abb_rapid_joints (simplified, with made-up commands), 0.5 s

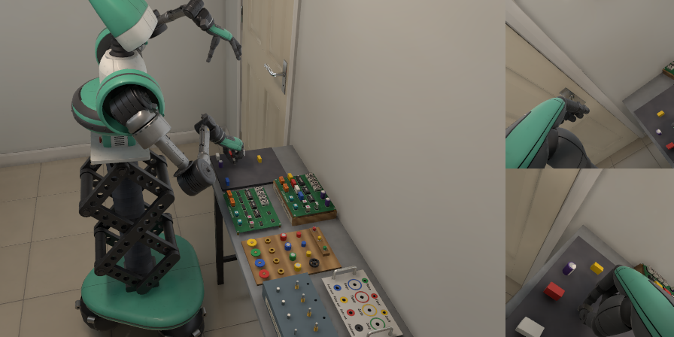R joints 39 21 -78 106 -1 -83 78, 401 35 25, 6 1 -100, 100 2 6, 0, tips 15 38 124, 16 55 126, 6 44 69, -10 40 61, -21 40 55. L joints 83 68 -50 134 74 -97 59, 400 201 390, 0 0 -100, -100 0 0, 96, tips 15 12 123, 21 -106 124, 4 -106 125, -13 -107 122, -28 -104 102. Torso joints 300. Base. Camera 30 -1479 1119, 23 77 -59, 96 -27 2
T_ROB_R: MoveAbsJ [38.7,21.3,-77.7,106.1,-1.0,-83.2,78.1], v10, fine, tool0;
T_ROB_R: g_MoveTo 0.0;
T_ROB_R: Set_thumb [15.0,37.6,124.0];
T_ROB_R: Set_index [16.1,55.4,125.6];
T_ROB_R: Set_middle [6.2,43.7,68.9];
T_ROB_R: Set_ring [-9.9,40.1,60.8];
T_ROB_R: Set_little [-21.0,40.3,54.7];
T_ROB_L: MoveAbsJ [83.4,67.6,-50.3,134.1,74.4,-97.4,59.5], v10, fine, tool0;
T_ROB_L: g_MoveTo 96.0;
T_ROB_L: Set_thumb [15.1,12.0,123.1];
T_ROB_L: Set_index [21.1,-105.7,124.2];
T_ROB_L: Set_middle [4.0,-106.2,125.3];
T_ROB_L: Set_ring [-12.5,-106.9,121.6];
T_ROB_L: Set_little [-28.1,-104.4,102.2];
Set_torso [300.1];
Set_base [0.0,0.0,0.0];

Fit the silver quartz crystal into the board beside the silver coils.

T_ROB_R: MoveAbsJ [38.6,34.0,-75.0,116.1,2.8,-80.9,76.6], v150, fine, tool0;
T_ROB_R: Set_thumb [16.0,47.7,121.0];
T_ROB_R: Set_index [17.6,44.3,121.4];
T_ROB_R: Set_middle [6.2,43.8,63.7];
T_ROB_R: Set_ring [-9.9,41.1,56.9];
T_ROB_R: Set_little [-21.4,41.5,51.0];
T_ROB_L: MoveAbsJ [83.5,67.6,-50.3,134.1,74.4,-97.5,59.5], v10, fine, tool0;
Set_base [0.0,-0.1,0.0];
